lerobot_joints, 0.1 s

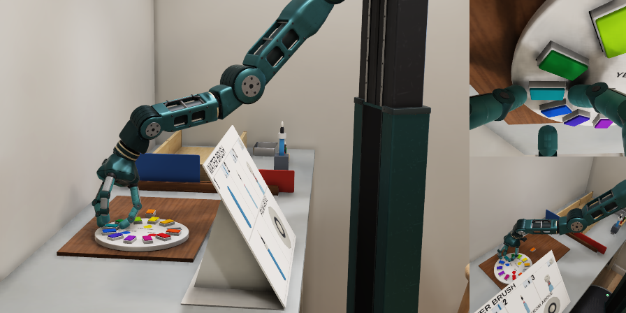R joints -11 38 42 -21 -51 -90, 659 142 46, 26 45 -86, -53 80 26, 40, tips 0 -30 152, 26 15 153, -22 13 151. Torso joints 731. Camera 887 1880 567, -28 -94 -21, -96 29 1
{"j1.pos": -11.3, "j2.pos": 38.2, "j3.pos": 42.5, "j4.pos": -20.8, "j5.pos": -51.5, "j6.pos": -90.3, "grip.pos": 27, "thumb_x.pos": 0.0, "thumb_y.pos": -30.1, "thumb_z.pos": 151.9, "index_x.pos": 25.6, "index_y.pos": 14.8, "index_z.pos": 152.7, "middle_x.pos": -22.4, "middle_y.pos": 13.0, "middle_z.pos": 151.1, "t1.pos": 731.1}

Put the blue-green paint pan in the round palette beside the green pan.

{"j1.pos": -11.3, "j2.pos": 37.5, "j3.pos": 45.5, "j4.pos": -20.2, "j5.pos": -53.6, "j6.pos": -91.4, "grip.pos": 28, "thumb_x.pos": 0.0, "thumb_y.pos": -31.2, "thumb_z.pos": 152.2, "index_x.pos": 26.0, "index_y.pos": 15.3, "index_z.pos": 152.9, "middle_x.pos": -22.5, "middle_y.pos": 13.1, "middle_z.pos": 151.0, "t1.pos": 731.1}
